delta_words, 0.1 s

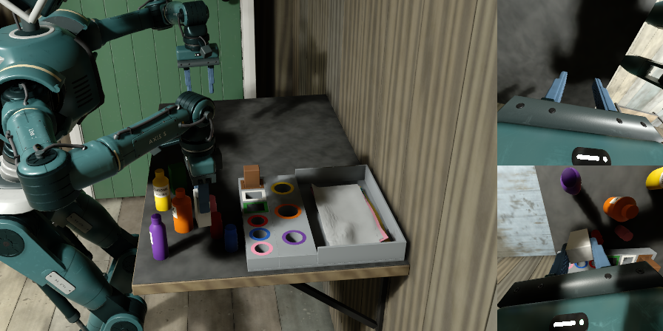R -117 659 1000, 0 100 0, -26 0 97, 38. L -151 602 1475, 0 100 0, -99 0 -15, 49. Base. Camera 1608, -2 50 87, 100 3 0

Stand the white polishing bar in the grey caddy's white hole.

R right 12 away 19 ccw 9 close 5 L right 0
